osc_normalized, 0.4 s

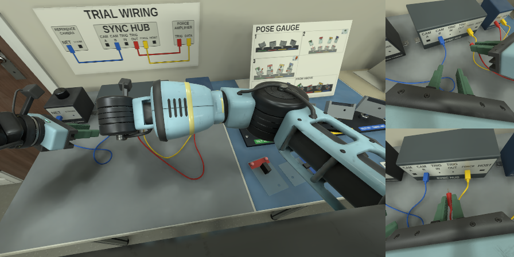R 549 129 88, 65 11 -76, 20 -98 3, 12. L 506 251 112, 55 -39 -73, -58 -81 0, 32. Base. Head -8 50. Camera 188 -10 461, 63 -9 -77, -14 -99 0

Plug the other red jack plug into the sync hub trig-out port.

[0.231, -0.023, -0.148, 0.035, -0.079, -0.259, 0.99, 0.000, 0.000, 0.000, 0.000, 0.000, 0.000, 0.42, 0.000, 0.000, 0.000, 0.000, 0.000]
